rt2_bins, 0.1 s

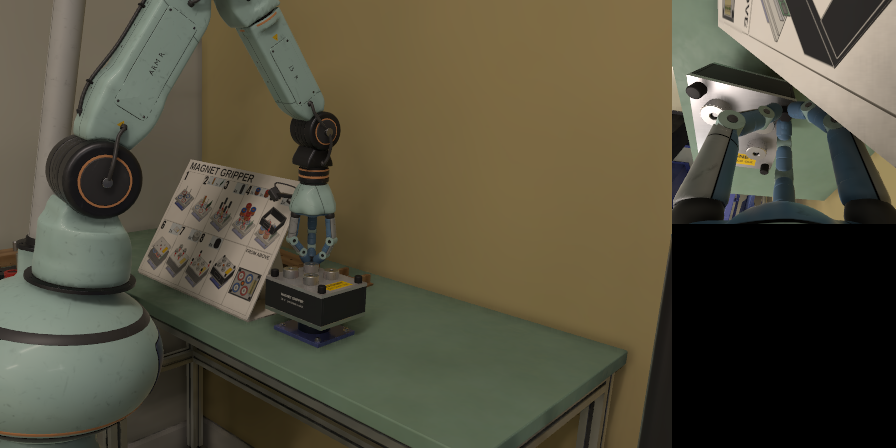R 381 84 129, 2 3 -100, 99 12 3, 8, tips 0 -11 146, 12 7 146, -11 6 146. Base. Camera -120 -1060 472, 42 88 -22, 90 -43 5

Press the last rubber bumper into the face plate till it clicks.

0 128 128 126 128 128 128 255 128 128 128 128 128 128 128 128 128 128 128 128
